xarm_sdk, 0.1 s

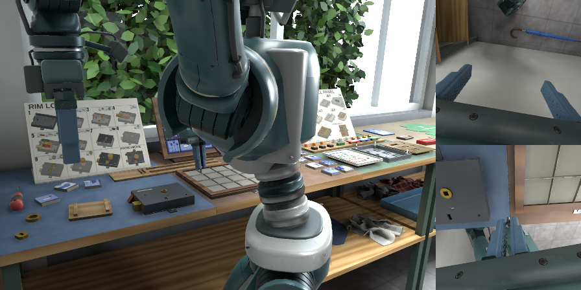R 231 -298 110, -14 10 -98, -57 -82 0, 8. L 252 299 319, -1 -1 -100, -64 76 0, 110. Base. Camera -84 737 452, 24 -94 -25, -97 -25 2
right.set_servo_cartesian([231.1, -297.9, 110.3, 179.8, 10.0, -34.9])
right.set_gripper_position(60)
left.set_servo_cartesian([252.1, 299.3, 319.4, 180.0, -0.7, -139.9])
left.set_gripper_position(850)
base.move(0.0, 0.0, 0.0)

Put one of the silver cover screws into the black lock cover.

right.set_servo_cartesian([237.7, -283.5, 110.3, 179.7, 9.5, -30.5])
right.set_gripper_position(3)
left.set_servo_cartesian([251.8, 299.3, 319.1, 180.0, -0.7, -139.9])
